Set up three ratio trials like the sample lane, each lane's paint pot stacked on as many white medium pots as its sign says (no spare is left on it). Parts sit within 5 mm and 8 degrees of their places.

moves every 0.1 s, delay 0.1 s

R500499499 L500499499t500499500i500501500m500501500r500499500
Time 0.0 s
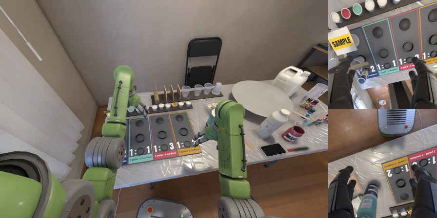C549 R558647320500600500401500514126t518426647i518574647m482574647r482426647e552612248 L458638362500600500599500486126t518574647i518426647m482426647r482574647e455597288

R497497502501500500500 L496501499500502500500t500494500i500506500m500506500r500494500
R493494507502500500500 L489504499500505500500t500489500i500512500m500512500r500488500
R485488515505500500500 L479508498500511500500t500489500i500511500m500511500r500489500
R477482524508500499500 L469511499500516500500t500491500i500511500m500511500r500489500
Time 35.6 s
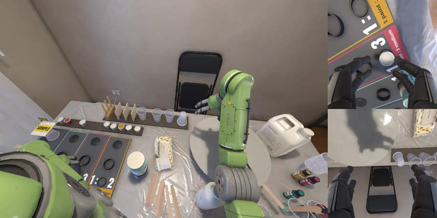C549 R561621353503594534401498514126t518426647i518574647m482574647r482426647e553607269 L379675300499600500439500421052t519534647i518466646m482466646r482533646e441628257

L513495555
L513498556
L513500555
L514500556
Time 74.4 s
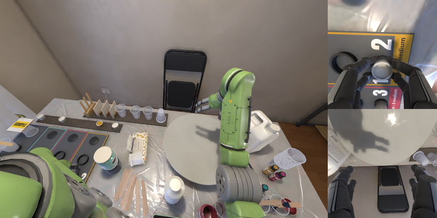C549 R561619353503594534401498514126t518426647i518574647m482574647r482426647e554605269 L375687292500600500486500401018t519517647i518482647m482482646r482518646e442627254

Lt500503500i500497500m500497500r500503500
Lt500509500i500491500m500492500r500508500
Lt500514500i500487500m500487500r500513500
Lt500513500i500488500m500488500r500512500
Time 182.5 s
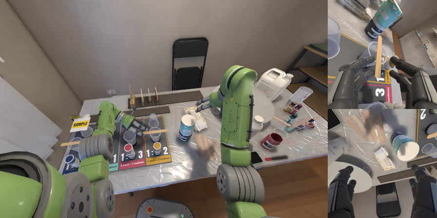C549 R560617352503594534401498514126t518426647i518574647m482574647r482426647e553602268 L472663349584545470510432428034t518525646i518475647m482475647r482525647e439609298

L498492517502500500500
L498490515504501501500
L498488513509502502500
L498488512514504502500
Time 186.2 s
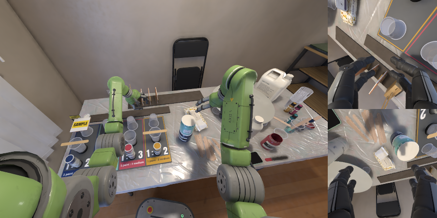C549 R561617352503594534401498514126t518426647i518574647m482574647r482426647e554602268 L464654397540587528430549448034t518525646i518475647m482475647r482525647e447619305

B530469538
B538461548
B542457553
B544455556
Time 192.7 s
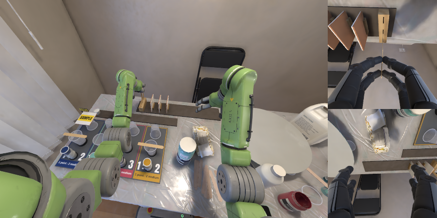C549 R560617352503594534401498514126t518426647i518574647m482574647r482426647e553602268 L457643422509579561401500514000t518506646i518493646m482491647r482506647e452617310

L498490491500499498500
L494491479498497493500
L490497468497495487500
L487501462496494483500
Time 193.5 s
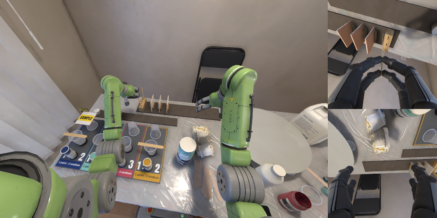C549 R560617352503594534401498514126t518426647i518574647m482574647r482426647e554602268 L451641403524578558404529501000t518506646i518493646m482491647r482506647e446625298

L488505464492494482500
L488506464492494482500
L487506464492494482500
L488506464491494482500
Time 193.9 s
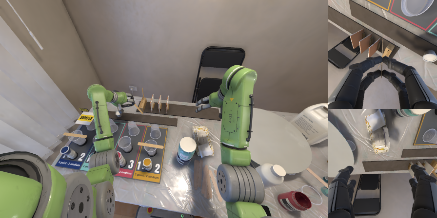C549 R560617352503594534401498514126t518426647i518574647m482574647r482426647e553602268 L446643388538576553415551488000t518506646i518493646m482491647r482506647e441629288

L489505464491494482500
L489506465490494483500
L488506465490494483500
L488506465490494483500
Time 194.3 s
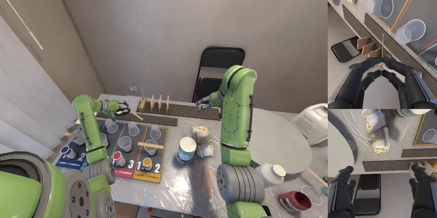C549 R560617352503594534401498514126t518426647i518574647m482574647r482426647e554602268 L442646374551571548431568474000t518506646i518493646m482491647r482506647e439631279

L488507464489495483500
L489506464489495483500
L488506464489495484500
L488507463489496484500
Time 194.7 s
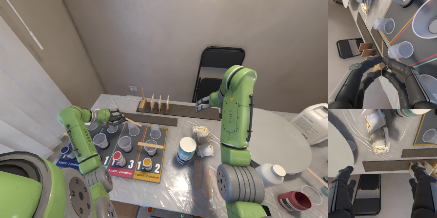C549 R560617353503594534401498514126t518426647i518574647m482574647r482426647e554602268 L437648360564564543451577458000t518506646i518493646m482491647r482506647e438632271

L488507462488496484500
L488509462487496484500
L488512463487497484500
L490517467488497485500
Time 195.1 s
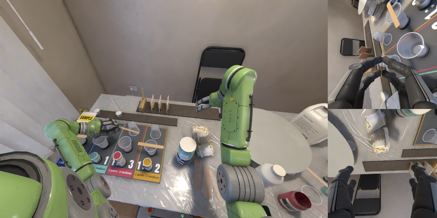C549 R560617353503594534401498514126t518426647i518574647m482574647r482426647e554602268 L432651343575554537474577441000t518506646i518493646m482491647r482506647e437629264

L492521473489497487500
L495521483492499491500
L498517492495500495500
L500509497498500498500
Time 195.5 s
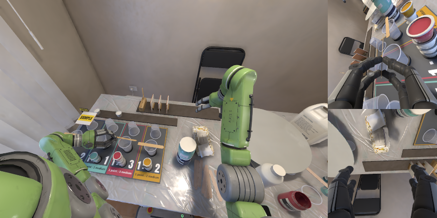C549 R560617353503594534401498514126t518426647i518574647m482574647r482426647e554602269 L429658334582546534488572432000t518506646i518493646m482491647r482506647e436628263

hold
hold
hold
hold
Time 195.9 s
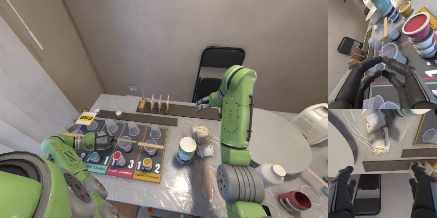C549 R561617353503594534401498514126t518426647i518574647m482574647r482426647e554602268 L429661333583545533489571430000t518506646i518493646m482491647r482506647e436628263

L500500499501498501500
L500501499501497503500
L500501498501496504500
L500502498501496504500
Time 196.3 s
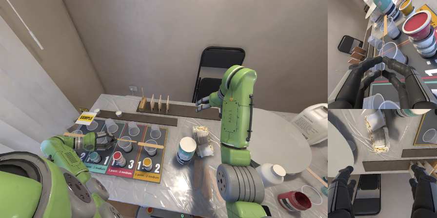C549 R561617353503594534401498514126t518426647i518574647m482574647r482426647e554602268 L429661333581547536489571431000t518506646i518493646m482491647r482506647e437629262

L500503498
L501505499
hold
hold
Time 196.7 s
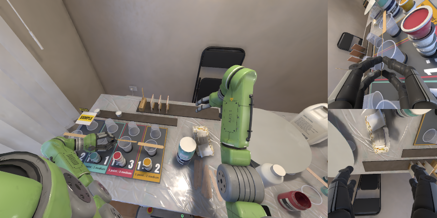C549 R560617353503594534401498514126t518426647i518574647m482574647r482426647e554602269 L429663333578549538489571431000t518506646i518493646m482491647r482506647e439632260

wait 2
Lt500500499i500501499m500503498r500497498
Lt500508500i500494500m500495499r500506499
Lt500516501i500485501m500487500r500516500
Lt500517501i500483501m500484500r500518500
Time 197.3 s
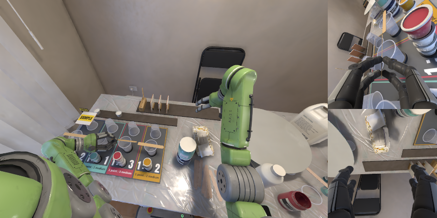C549 R560617353503594534401498514126t518426647i518574647m482574647r482426647e554602268 L429663333578549538489571431000t518508645i518492645m482491646r482507646e439632260

Lm500488501
Lr500507500
Lt500501500
hold
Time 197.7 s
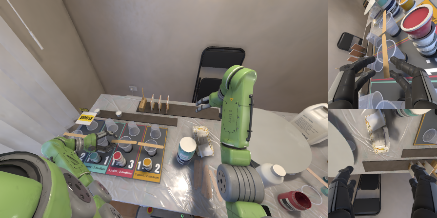C549 R560617353503594534401498514126t518426647i518574647m482574647r482426647e554602268 L429663333578549538489571431034t518525647i518475647m482475647r482524646e439632260

L500499494
L498497486
L498492482501500501500
L498487483e506485493
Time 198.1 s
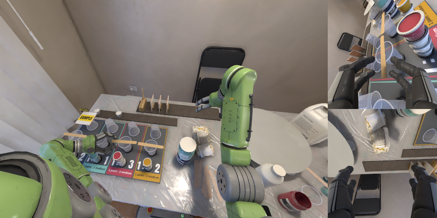C549 R561617353503594534401498514126t518426647i518574647m482574647r482426647e554602268 L428662330578549538489572431034t518525647i518475647m482475647r482525646e440631259

L500481490503501503500
L502474499506502507500
L506473512509503510500
L510476527510504513500
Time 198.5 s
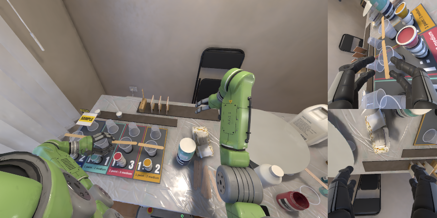C549 R560620353503594534401498514126t518426647i518574647m482574647r482426647e554604268 L428657328575552541483575436034t518525647i518475647m482475647r482525646e442628257

L513483538511504514500
L514489542512504514500
L514493543513504515500
L514495542512505516500
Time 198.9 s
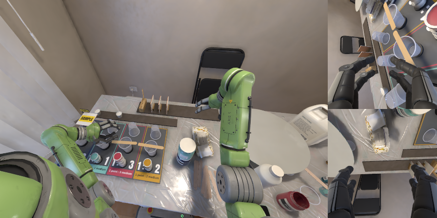C549 R560619353503594534401498514126t518426647i518574647m482574647r482426647e553604268 L433651343567559545464578449034t518525647i518475647m482475647r482525646e442631260

L514496541512505516500
L514497541511505516500
L513499540511504516500
L513499540511505516500
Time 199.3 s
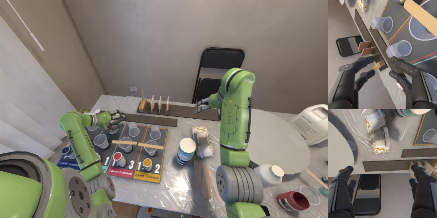C549 R560619353503594534401498514126t518426647i518574647m482574647r482426647e553604268 L439650363555567550441574467034t518525647i518475647m482475647r482525646e441634269

L513499540510505516500
L513499540510505517500
L513500540510505517500
L514500540509506517500
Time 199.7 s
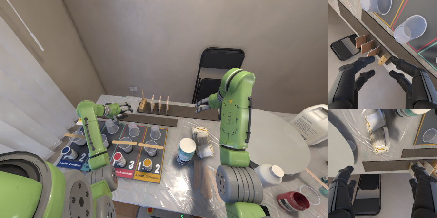C549 R560619353503594534401498514126t518426647i518574647m482574647r482426647e553604268 L444650380543571556423561482034t518525647i518475647m482475647r482525646e442633278

L514499540508506518500
L514499540508506518500
L513500541508506518500
L514500542508506518500
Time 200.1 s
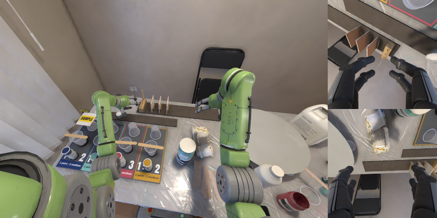C549 R560619352503594534401498514126t518426647i518574647m482574647r482426647e553604268 L448650395533573560411545494034t518525647i518475647m482475647r482525646e444631286

L514500542507506518500
L514500543507506518500
L514501544506506518500
L515504544506506518500
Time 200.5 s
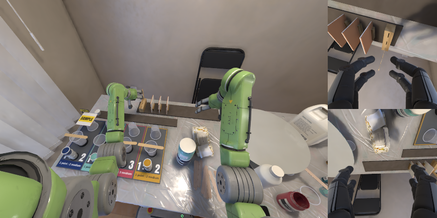C549 R560619352503594534401498514126t518426647i518574647m482574647r482426647e553604267 L454650416518574565402518507034t518525647i518475647m482475647r482525646e449624301

L513507537505505516500
L509510525504504512500
L504508513502502507500
L501505504
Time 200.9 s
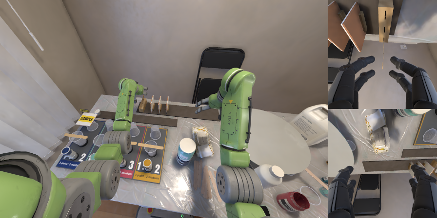C549 R560619352503594534401498514126t518426647i518574647m482574647r482426647e553604267 L458653427510573567401501514034t518525647i518475647m482475647r482525646e452619307

hold
hold
hold
hold
L497499491500499499500
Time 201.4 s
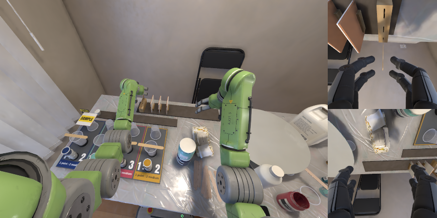C549 R560619352503594534401498514126t518426647i518574647m482574647r482426647e553604267 L458654428509573568401500513034t518525647i518475647m482475647r482525646e453619309

L494498481500498499500
L488498467499497497500
L484497457499496496500
L481498450499494495500
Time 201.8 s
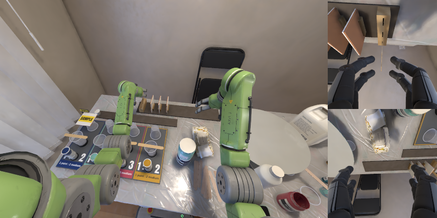C549 R560619352503594534401498514126t518426647i518574647m482574647r482426647e553604267 L454653418509573567401503510034t518525647i518475647m482475647r482525646e451626299

L480498448498494494500
L480498448498494494500
L480498449498494494500
L481498449498493494500
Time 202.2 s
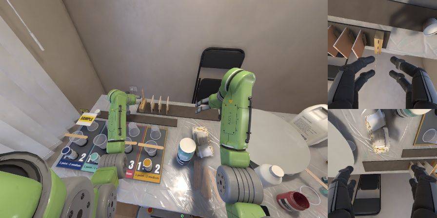C549 R560619352503594534401498514126t518426647i518574647m482574647r482426647e553604268 L447653398509574567401511502034t518525647i518475647m482475647r482525646e449634282

L481497448498493494500
L480497448497493494500
L480498448497494494500
L480498448498494494500
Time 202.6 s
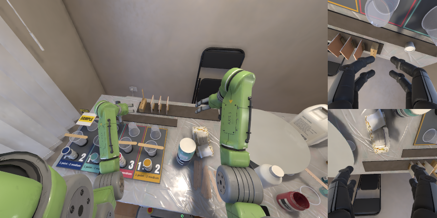C549 R560619353503594534401498514126t518426647i518574647m482574647r482426647e553604268 L438652377509575566402519491034t518525647i518475647m482475647r482525646e449638265

L480499448498494495500
L481499448498493495500
L481499449498493495500
L481503449498494494500e514501469
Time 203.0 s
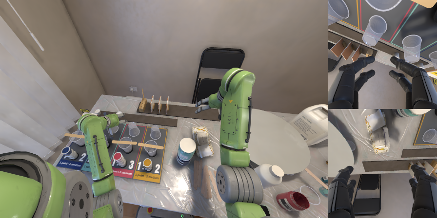C549 R560619353503594534401498514126t518426647i518574647m482574647r482426647e553604268 L432651359509575565405525483034t518525647i518475647m482475647r482525646e451638253

L482508453498495495500e516501473
L487513467498496496500e514501480
L493514482498497498500e509500489
L497510492e504501495
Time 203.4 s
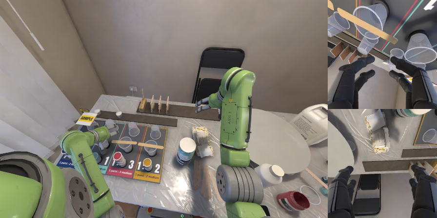C549 R560619353503594534401498514126t518426647i518574647m482574647r482426647e553604269 L424654340509576564409532475034t518525647i518475647m482475647r482525646e458638241

hold
hold
hold
L500505499
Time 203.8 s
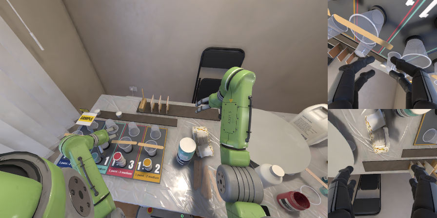C549 R560619353503594534401498514126t518426647i518574647m482574647r482426647e553604268 L424656339509577563409532474034t518525647i518475647m482475647r482525646e458638240

L500511498
L500514498
L500513499
L500511499
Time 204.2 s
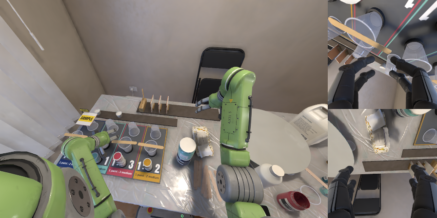C549 R560619353503594534401498514126t518426647i518574647m482574647r482426647e553604268 L424660339509577563409532474034t518525647i518475647m482475647r482525646e459639239

L500508499
L501504498
L503501499
L504499499
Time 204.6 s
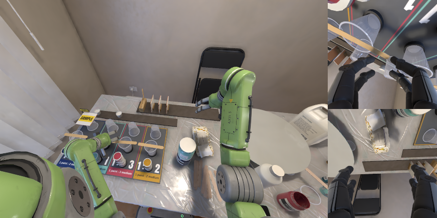C549 R560619353503594534401498514126t518426647i518574647m482574647r482426647e553604268 L424663338509577563409532474034t518525647i518475647m482475647r482525646e460639238

L504499499
L504499499
L504499500
hold
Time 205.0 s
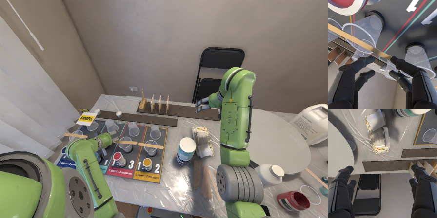C549 R560619353503594534401498514126t518426647i518574647m482574647r482426647e553604268 L426663339509577563409532474034t518525647i518475647m482475647r482525646e460639237

hold
hold
L499498501
L498495504
L497489509
